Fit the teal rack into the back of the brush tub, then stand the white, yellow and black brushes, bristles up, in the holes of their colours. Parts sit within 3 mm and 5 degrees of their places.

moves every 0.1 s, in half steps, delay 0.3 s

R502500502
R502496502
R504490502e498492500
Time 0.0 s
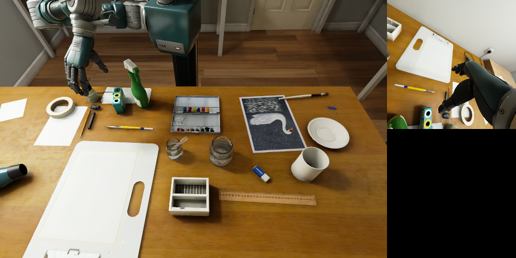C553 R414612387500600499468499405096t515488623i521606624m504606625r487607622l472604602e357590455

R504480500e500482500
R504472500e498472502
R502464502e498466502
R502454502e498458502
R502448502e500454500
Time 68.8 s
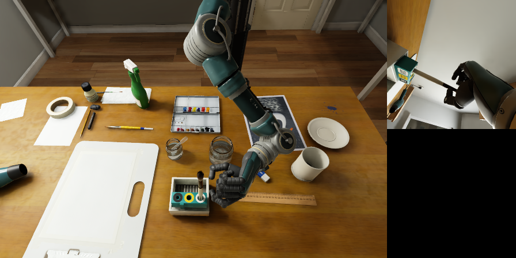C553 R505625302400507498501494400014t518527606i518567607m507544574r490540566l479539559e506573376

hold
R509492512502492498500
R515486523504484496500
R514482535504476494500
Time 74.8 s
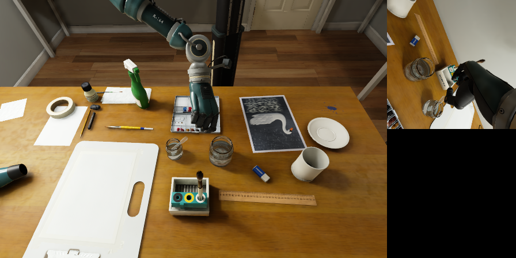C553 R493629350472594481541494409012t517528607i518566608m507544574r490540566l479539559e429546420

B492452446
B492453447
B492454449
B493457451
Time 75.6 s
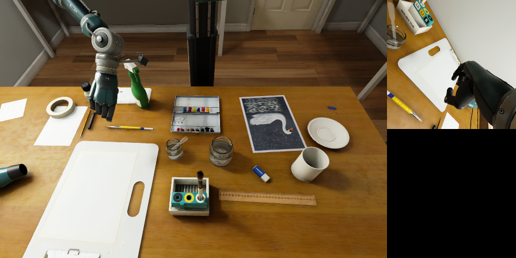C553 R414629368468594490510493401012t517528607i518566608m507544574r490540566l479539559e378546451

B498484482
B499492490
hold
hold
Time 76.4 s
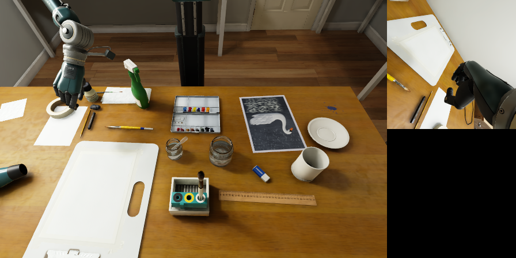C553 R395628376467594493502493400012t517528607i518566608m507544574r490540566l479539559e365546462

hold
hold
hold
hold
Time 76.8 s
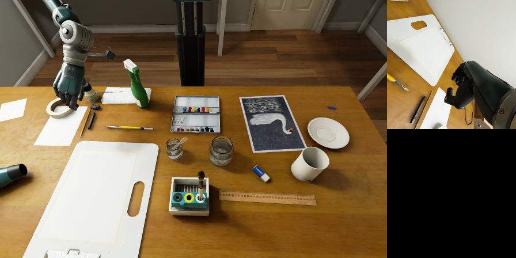C553 R395629376467594493502493400012t517528607i518566608m507544574r490540566l479539559e365546462

hold
R512528501503500490500
R526558499505502480500
R536584496506502470500
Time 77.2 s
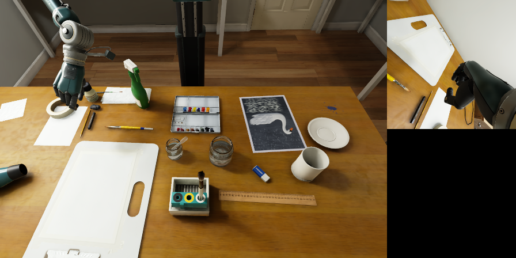C553 R395629376467594493502494400012t517528607i518566608m507544574r490540566l479539559e365546462

R540596496506502464500
R542602506506504462500
R545600516504506462500
R543588526500506466500
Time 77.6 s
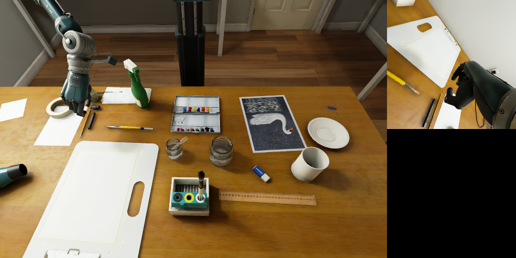C553 R400642375483599497500497400012t517528607i518566608m507544574r490540566l479539559e366550454

R540572530501506474500
R531554526499504482500
R521538519499504490500
R511520511500502496500
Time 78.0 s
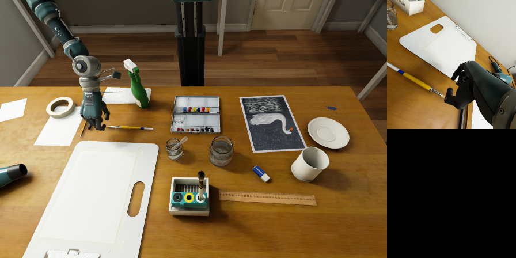C553 R410662379509600499496500400012t517528607i518566608m507544574r490540566l479539559e368558447

hold
R502498500
hold
hold
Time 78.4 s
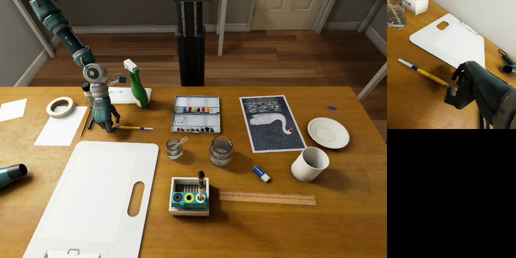C553 R414669382515599499494500400012t517528607i518566608m507544574r490540566l479539559e369562446

hold
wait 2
R500502500
R500504498
R502506498
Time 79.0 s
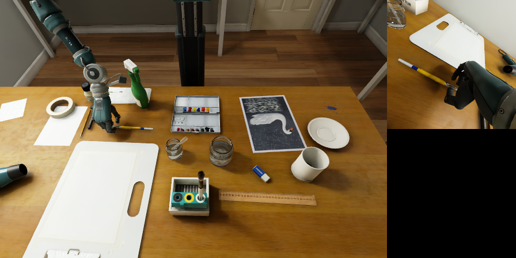C553 R414669382515599499494500400012t517528607i518566608m507544574r490540566l479539559e369562446

R502506500500500498500
R502508500e502502494
R500508502e502500492
R502510500
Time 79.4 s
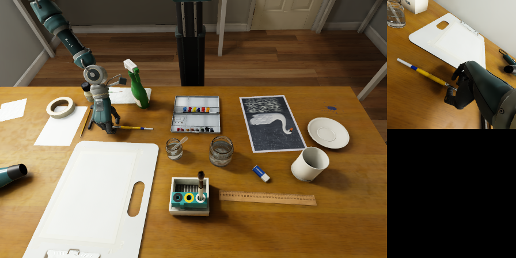C553 R414671381516599499494500400012t517528607i518566608m507544574r490540566l479539559e369563446

R502510502
R502508502
R502506502
R502498502
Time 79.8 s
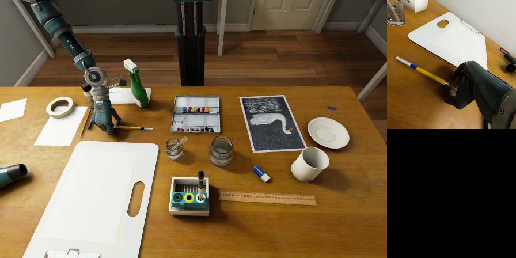C553 R414673381516599499494500400012t517528607i518566608m507544574r490540566l479539559e369564444

hold
hold
hold
hold
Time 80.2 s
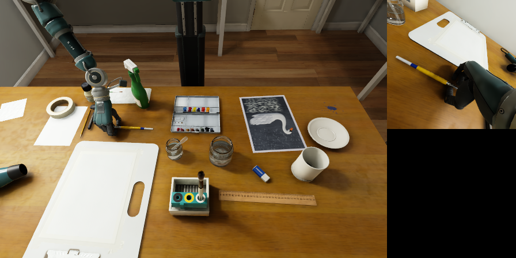C553 R414673381516599499494500400012t517528607i518566608m507544574r490540566l479539559e369564444

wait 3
R502500502
hold
hold
Rt500503500i500497500
Rt500505500i500495500
Ri500495500
Ri501495500
R502502500i501495500
Rt500502500i501495500
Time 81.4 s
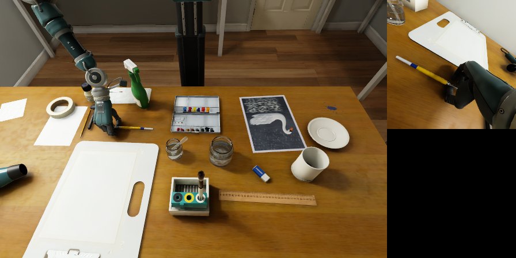C553 R414673381516599499494500400006t517532607i518562608m507544574r490540566l479539559e370564444

R502500502t500502500i500495500
Rt500503500i500495500
Rt500500499i500499499
Rt501502498i501498498m500500498r500500498l500500498
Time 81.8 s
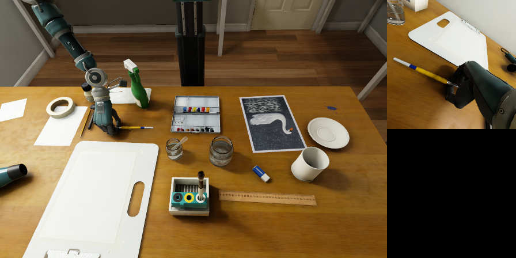C553 R414673381516599499494500400001t517534606i519556608m507544574r490540566l479539559e370564444

Rm500500497r500500497
Rt500504499i500496499m500500497r500500497l501500497
Rm500500497r500500497
Rm500500497r500500497l501501498
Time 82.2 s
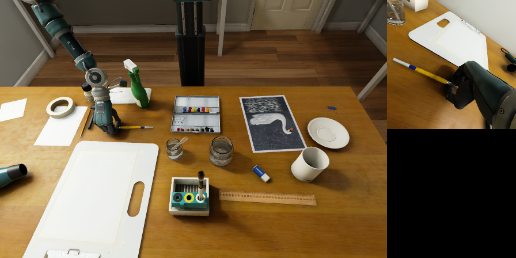C553 R414674381516599499494500400000t518534606i519555607m507544573r490540565l479539558e370564444

Ri501496498m500500497r500500497l500500498
R502498502t501506497i501495497m500500497l500500498
R502494502t501512494i502489493r500501498l500501498
R500490500t503518490i504484489m500500498
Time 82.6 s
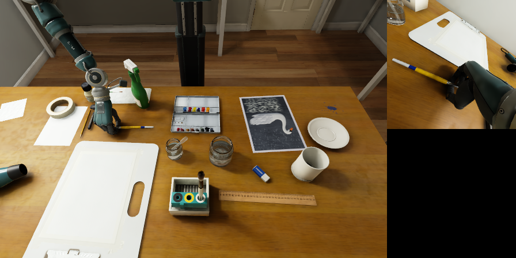C553 R414673381516599499494500400000t517535606i519555608m507544568r490540561l479540555e370564444

R500484500i503484489m500500497r500501498l500501498
R504478498498498500500t503516491i502485490
R507468486496492500500m500501498r499501498
R508458468494486500500l500501499
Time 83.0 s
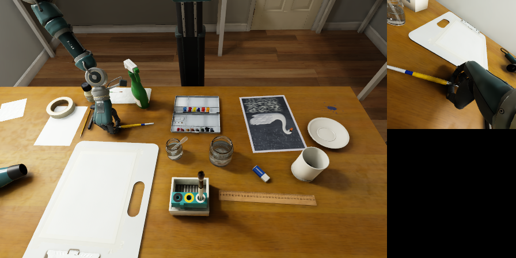C553 R414672381516599499494500400000t517536606i520553607m507544566r490541559l479541553e369563445

R513448449490476501500
R519442435486468503500r500501499
R522438431482466505500
R526438431482466505500
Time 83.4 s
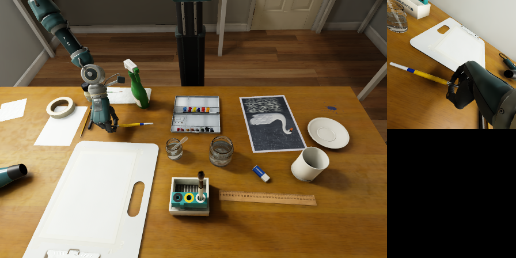C553 R415665376516599497502497400000t517536606i519553607m507545563r490542557l478542551e368560445

R529440436482464507500
R531442438480464509500
R533446442480466509500
R535448446481468511500
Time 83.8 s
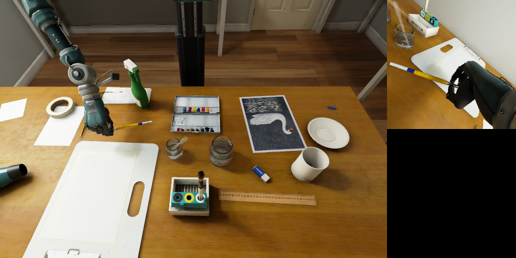C553 R419653361514598489527486405000t517536606i519553607m507545563r490542556l478542551e369556439

R537450450479468511500
R538452454479468511500
R538456456479470513500t503517490r500501499
R542456458477470513500t503518489i503484489
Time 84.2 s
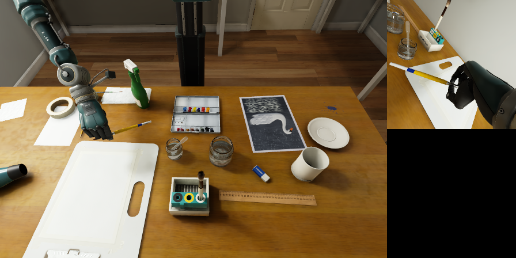C553 R426641349511597478550476417000t517536606i519553607m507545563r490542556l478542551e371551431

R544460464477470511500
R544462466475472511500
R544464466473472511500t504519488i504483488
R546466468473472511500
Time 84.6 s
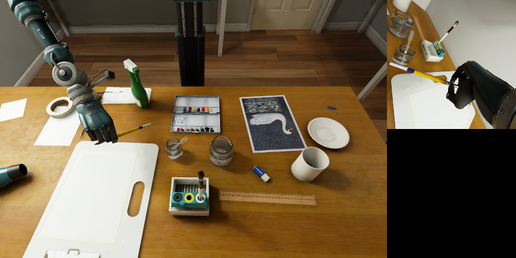C553 R434632339508593465570470435000t517536606i519553607m507545563r490543556l478542551e374549425

R549468471475472511500
R549470471473474511500t503517490i503484490m500500499
R549472473473474511500t503518489i503484489
R547474476472474509500i504483488
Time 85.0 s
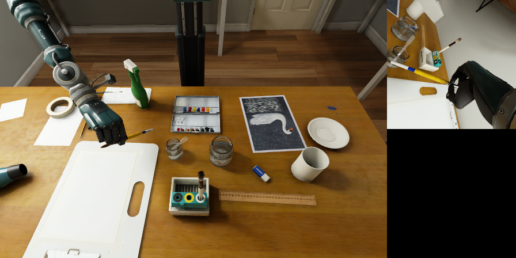C553 R443625330509586449584466457000t517537606i519553607m507545563r490543556l478542551e377551420

R549474475470474508500t504519488
R549478477470474508500
R549480477470474508500
R549482477470474508500t503517489i503485489e521544485
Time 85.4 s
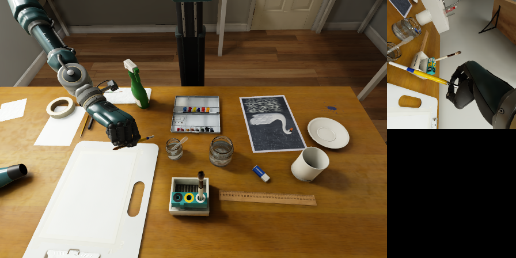C553 R454618323514574434593468484000t517537606i519553607m507545562r490543556l478542551e380556416

R549484477470472506500t503518489i504484489e525546483
R549484479470472506500t503519488i504483488e527542481
R549484479470474506500e531540478
R549488479472474505500t503517490i503484489
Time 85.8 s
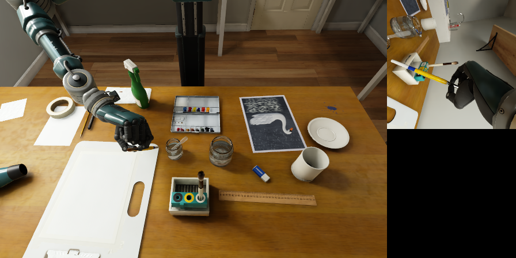C553 R464614317524559423596472509000t517537606i519553607m507545562r490543556l478542551e384564412

R549490477472472503500t503513493i503488493l500500499
R549492477472472501500t502508496i501492496
R549492477472472501500
R547494478472472503500i502492495
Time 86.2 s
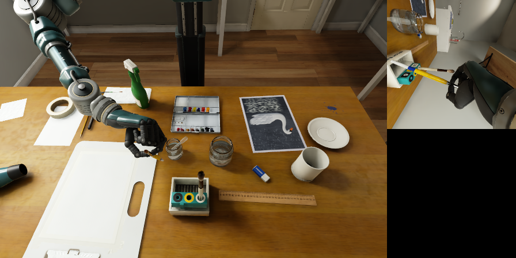C553 R473611313536546419593480529000t517536606i519553608m507545562r490543556l478542551e391571407

R545496478474474503500
R541502478478478501500
R531506482484484501500
R523508487490488501500
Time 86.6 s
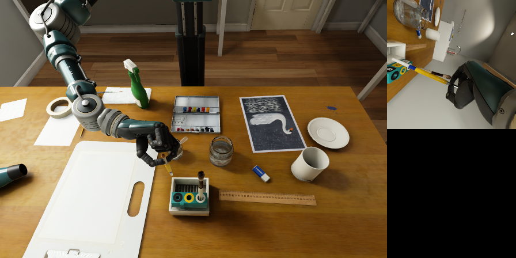C553 R483609307552530420585490551000t518536606i520553608m507545562r490543555l478542550e402577400

R514504493
hold
hold
hold
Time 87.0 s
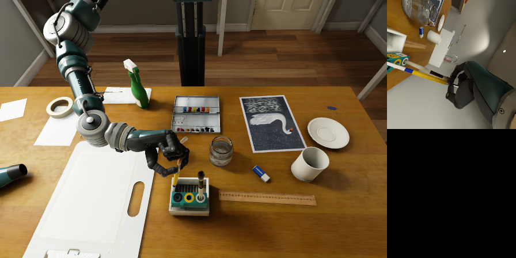C553 R489611303561523424579496561000t518536606i521553608m507545562r490543555l478542550e410579396

hold
hold
hold
R506498500500500494500
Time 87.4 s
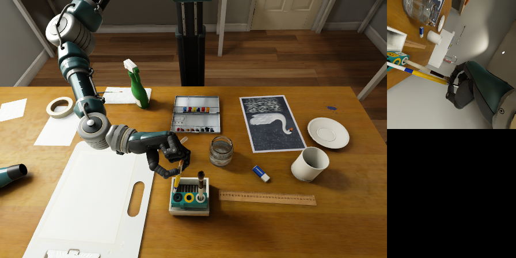C553 R489611303560523424579496561000t518536606i521553608m507545562r490543555l478542550e410579396

R508496496499500488500
R512498495499500486500
R512496493499500484500
R510498495501500484500
R510498495501500486500
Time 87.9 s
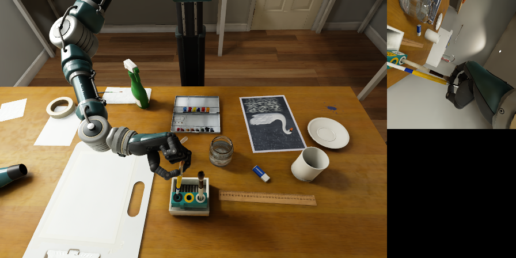C553 R490610302562518424578490561000t518536606i521553608m507545562r490543555l478542550e412582396

R506498498500500492500
Rt503509495l500500501
hold
hold
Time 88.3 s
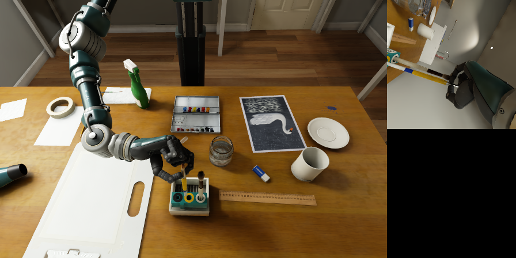C553 R492610301564513424577483561000t518536606i521553608m507545562r490543555l478542550e417585395

hold
hold
hold
hold
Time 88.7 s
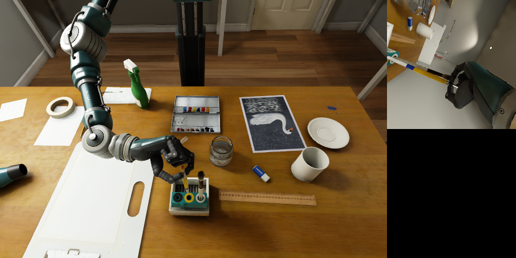C553 R492610301564512424577483561000t519536606i521553608m507545562r490543555l478542551e417585395

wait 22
Rt502509496i499491494l501500500
hold
R504498502498500500500
R506500500494500500500i496491493
R508500500492500502500
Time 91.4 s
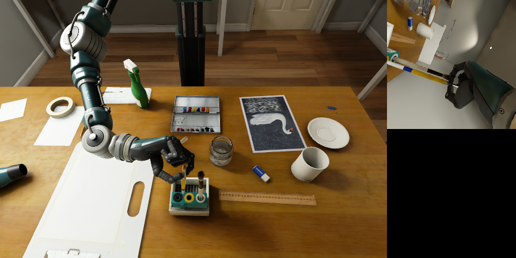C553 R492610301564512424577483561000t519536606i526552608m507545562r490543555l478542551e417585395

R508500500492500502500
R506500502492500502500i501493496
R506502502
R504502502496500500500
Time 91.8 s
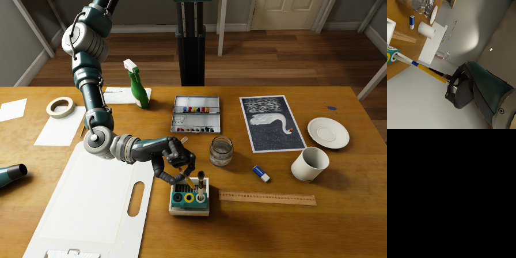C553 R493610300563509423577487562000t520536606i519553607m507545562r490543555l478542551e418585395

R504504502
R502508502
R502510502
R502510502
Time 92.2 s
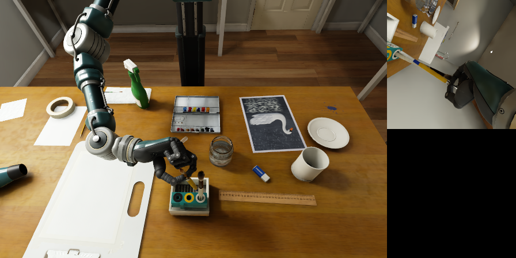C553 R493611300563508423577489562000t520536606i519553608m507545562r490543555l478542551e419586395

R502510504
R502498504t501510495i502491494
Rt502512494i503489493
hold
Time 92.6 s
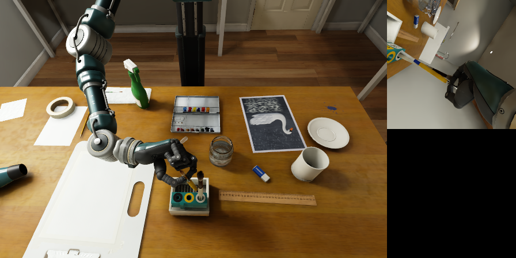C553 R493613300563507423577489562000t520536606i519554608m507545562r490543555l478542551e420587395

hold
Rt501511494
hold
Rt500510495i502490494
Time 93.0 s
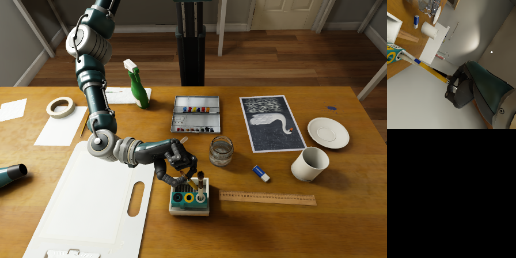C553 R493612300563508423577489562000t520536606i519553608m507545562r490543555l478542551e420586395

R502492502t500508496i502492495
R502484502
R500484502i501491494
R500488504
R502492504
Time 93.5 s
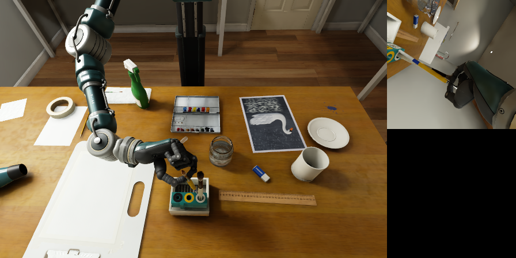C553 R493611299563507423577489562000t520536606i521554608m507545562r490543555l478542551e419586395

Ri498491493
hold
hold
hold
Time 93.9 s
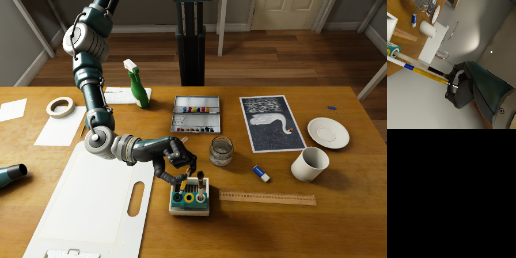C553 R493609300563508423577489562000t519536607i523553608m507545562r490543555l478542551e418585395

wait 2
R502500504498500498500
R502500504498500492500
R500500504497500490500
R500502502495500490500
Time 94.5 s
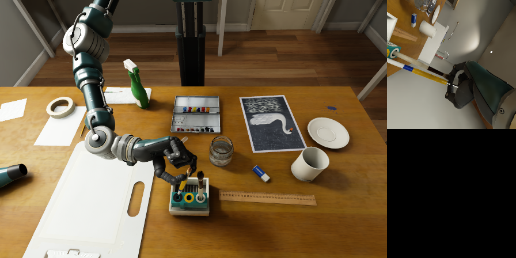C553 R493610300563507423577489563000t519536607i523553608m507545562r490543555l478542551e418586395

R500502502495500490500
R502502504495500490500
R502498504495500490500
R502500504497500490500t502509495i498490493
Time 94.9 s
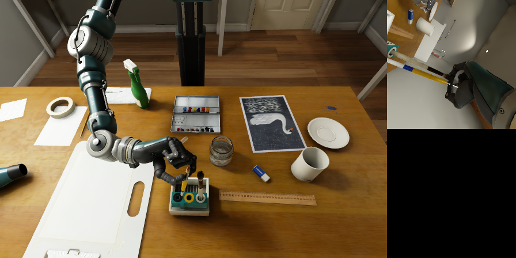C553 R493610300564499423576484563000t519536607i523553608m507545562r490543555l478542551e421588395

R502500504498500492500
R502500504498500492500
R502500504498500494500t501509496i501492495
R502502502498500496500
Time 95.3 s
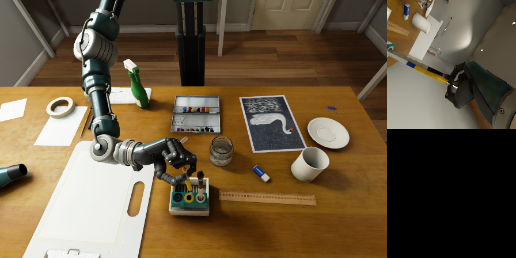C553 R493610300564494423575481563000t520536606i519553608m507545562r490543555l478542551e424590396

R502502502498500496500
R502506502
R502508504
R500510504
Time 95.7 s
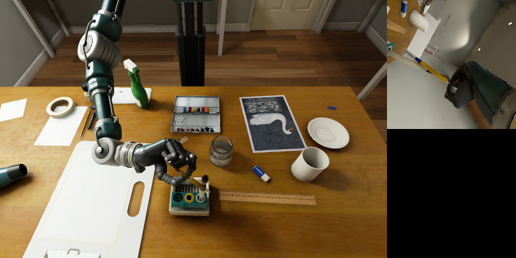C553 R493611300563490423574479564000t520536606i519553608m507545562r490543555l478542551e426591395

R502510504
R502510504
R502508504
R502508504
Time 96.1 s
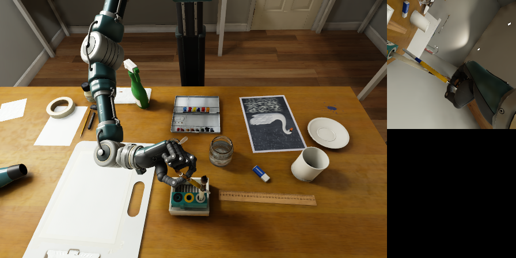C553 R493613300563490423574479564000t520536606i519553608m507545562r490543555l478542551e428592395

R502510502
R502510502
R502508504t500508496i502492494
R502508504
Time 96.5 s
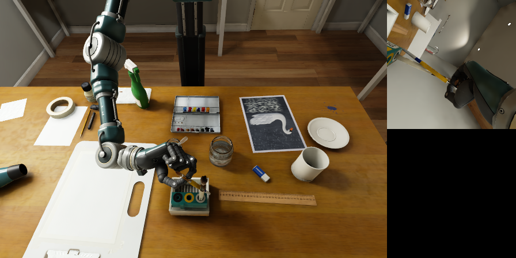C553 R493616300563490423574479564000t520536606i519553608m507545562r490543555l478542551e430592395

R502510504
R502510504t499510495i501489492
R500510504500500502500t499512494i501487490
R502510504t500514492i502485489
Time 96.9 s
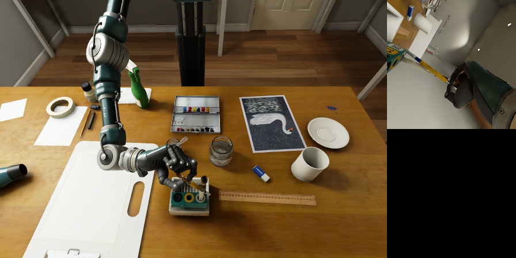C553 R493618300563490423574479564000t521536606i521554608m507545562r490543555l478542551e432592394

R502508502t501516491i504484488
R502508504t501517490i504483487
R500508504t501518489i505482486
R502510504i504482486
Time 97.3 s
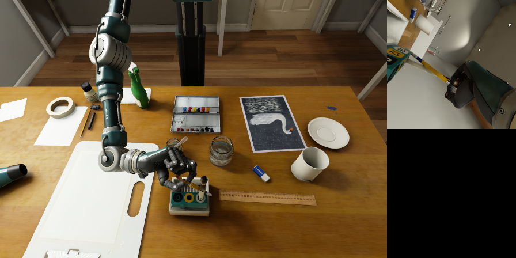C553 R493620300563490423574479564000t520537606i519554608m507545562r490543555l478542551e435592393

R502508504
R502510504
R500508504e551482483
R502506508e559478483
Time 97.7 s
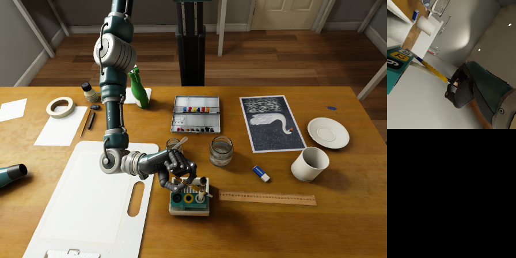C553 R493623300563490423574479564000t521537606i519554608m507545562r490543555l478542551e439592392

Re541484488
hold
Rt499517490
hold
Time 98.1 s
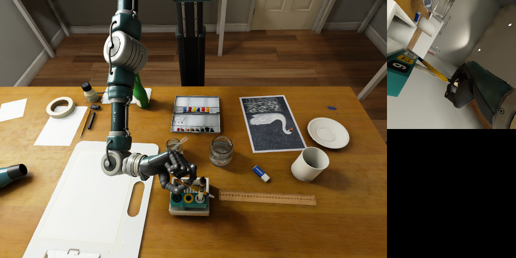C553 R493625300563490423574479564000t521537606i519554608m507545562r490543555l478542551e450588389

hold
hold
hold
hold
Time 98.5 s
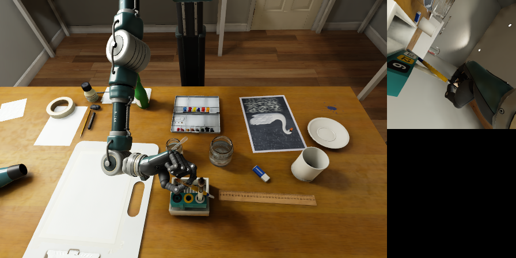C553 R493625300563490423574479564000t520537606i519554608m507545562r490543555l478542551e450588389

hold
R500496508
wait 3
R500496504e443524517
R501492510t499517490i505481485e400540533
